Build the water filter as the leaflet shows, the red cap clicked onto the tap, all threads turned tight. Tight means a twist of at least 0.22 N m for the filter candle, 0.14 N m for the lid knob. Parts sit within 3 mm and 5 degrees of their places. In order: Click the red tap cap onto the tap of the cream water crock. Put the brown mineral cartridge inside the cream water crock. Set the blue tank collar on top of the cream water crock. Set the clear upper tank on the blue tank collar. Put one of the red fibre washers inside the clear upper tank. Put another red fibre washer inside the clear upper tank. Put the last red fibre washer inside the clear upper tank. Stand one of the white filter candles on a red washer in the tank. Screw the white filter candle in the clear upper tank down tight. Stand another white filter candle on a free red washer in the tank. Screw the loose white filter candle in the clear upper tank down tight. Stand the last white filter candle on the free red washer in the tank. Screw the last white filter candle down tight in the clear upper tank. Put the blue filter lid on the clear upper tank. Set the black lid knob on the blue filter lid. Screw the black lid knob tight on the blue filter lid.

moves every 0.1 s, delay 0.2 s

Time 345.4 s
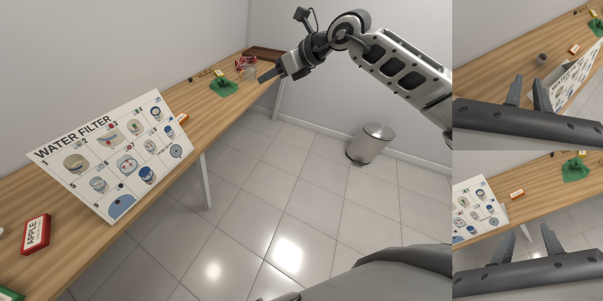C547 R531555377445565553569500572047e606544298 L357555313491565575599500511020e373533202

R502501501 B526500471
R502501501 B534499460
L501501502 B541498451
B547497443
R501501501 L501500502 B553497436
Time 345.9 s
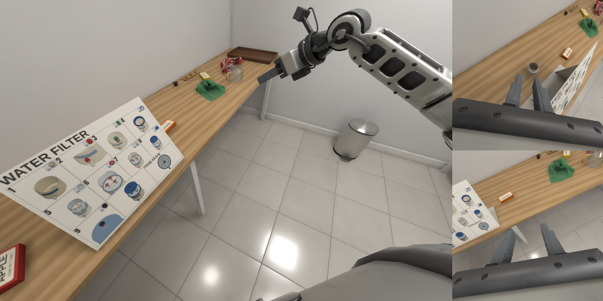C547 R531555377445565553569500572047e606544298 L357555313492565575599500511020e375533197

B558496430
B562496426
B565495423
R501501500 B566495422
B565495422
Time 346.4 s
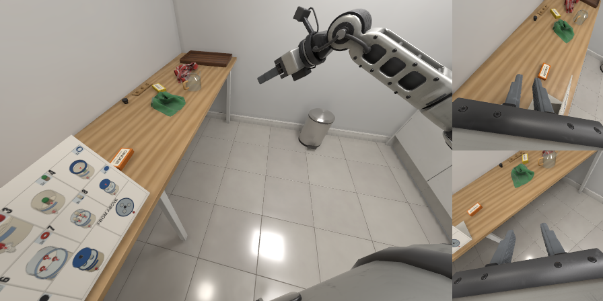C547 R531555377445565553569500572047e605544297 L357556313492565575599500511020e375534195

R501500500 B563495424
B561496428
B557497433
B551497438
B545497445
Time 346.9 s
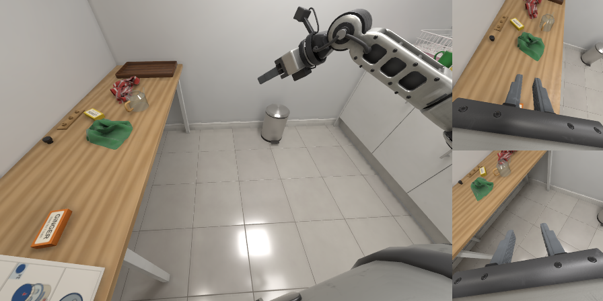C547 R531555377445565553569500572047e605544297 L357555313492566575599500511020e375534195

B538498454
R499499499 L500499499 B530499464
R498499499 L499500498 B522500475
B513500485
R499499499 L499499497 B505500495
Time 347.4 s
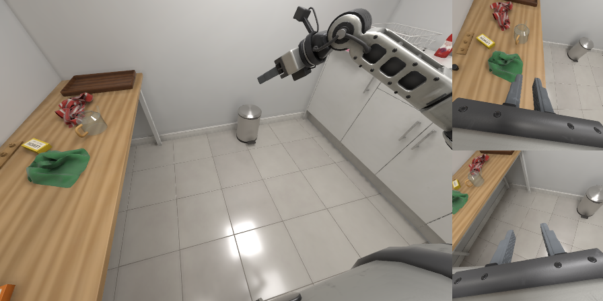C547 R531555377445565553569500572047e606544297 L357556313492566575599500511020e374534199

L500499498 B507500502
B516500508
B527500511
B538501515
B547501518
